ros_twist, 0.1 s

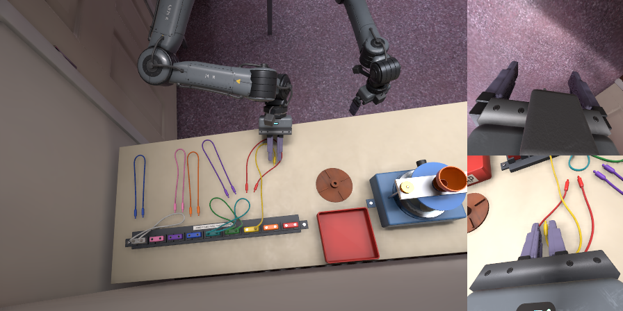R 518 -296 798, 67 -38 -64, -49 -87 0, 16. L 444 130 629, 0 0 -100, 0 -100 0, 94. Base. Camera 791 -454 1638, -37 5 -93, 43 89 -12

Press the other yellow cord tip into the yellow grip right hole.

right_twist: {linear: {x: 0.000, y: 0.000, z: 0.000}, angular: {x: 0.00, y: 0.00, z: 0.00}}
right_gripper: {position: 0.021}
left_twist: {linear: {x: 0.000, y: 0.000, z: 0.000}, angular: {x: 0.00, y: 0.00, z: 0.00}}
left_gripper: {position: 0.094}
cmd_vel: {linear: {x: 0.000, y: 0.000}, angular: {z: 0.00}}
